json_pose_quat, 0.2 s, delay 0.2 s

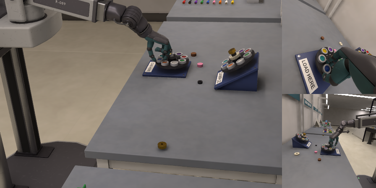R 617 0 64, 0 0 -100, 87 49 0, 31, tips 14 25 122, 23 71 124, 6 70 123, -8 29 70, -17 31 62. Base. Camera 969 -1817 831, -21 87 -45, 98 20 -7
{"arm": {"position": [0.617, 0.000, 0.064], "rotation": [0.001, 0.505, 0.863, -0.001], "gripper": 0.031, "thumb": [0.014, 0.025, 0.122], "index": [0.023, 0.071, 0.124], "middle": [0.006, 0.070, 0.123], "ring": [-0.008, 0.029, 0.070], "little": [-0.017, 0.031, 0.062]}, "base": [0.000, 0.000, 0.000]}

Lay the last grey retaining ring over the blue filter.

{"arm": {"position": [0.616, 0.000, 0.073], "rotation": [0.002, 0.501, 0.865, -0.001], "gripper": 0.042, "thumb": [0.014, 0.020, 0.122], "index": [0.023, 0.075, 0.123], "middle": [0.006, 0.081, 0.122], "ring": [-0.009, 0.030, 0.075], "little": [-0.017, 0.031, 0.067]}}
